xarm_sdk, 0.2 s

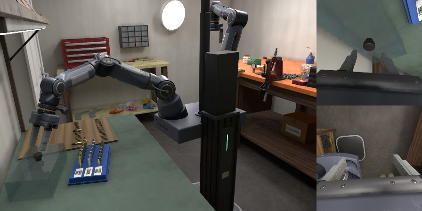R 302 -346 408, 0 0 -100, 0 -100 0, 110. L -122 842 137, -22 41 -88, -89 -47 1, 56. Base. Camera -1065 839 547, 84 -45 -31, -48 -87 -4
right.set_servo_cartesian([301.7, -346.0, 408.1, 179.9, 0.1, 0.0])
right.set_gripper_position(850)
left.set_servo_cartesian([-121.6, 841.9, 137.0, 179.6, 27.8, -62.5])
left.set_gripper_position(434)
base.move(0.0, 0.0, 0.0)

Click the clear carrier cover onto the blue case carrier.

right.set_servo_cartesian([301.6, -346.0, 408.2, 180.0, 0.1, 0.0])
left.set_servo_cartesian([-122.5, 848.7, 132.5, 180.1, 30.2, -65.2])
